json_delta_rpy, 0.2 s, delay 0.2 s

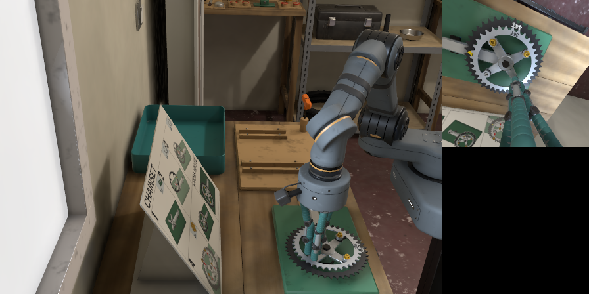R 429 281 74, 0 0 -100, -87 49 0, 7. Base. Camera 652 1112 799, -2 -87 -49, -100 1 2

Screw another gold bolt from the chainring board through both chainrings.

{"arm": {"position": {"x": 0.1, "y": 0.0, "z": -0.7}, "rotation": {"roll": 0.1, "pitch": -0.2, "yaw": 19.7}, "grip": 0.17}}
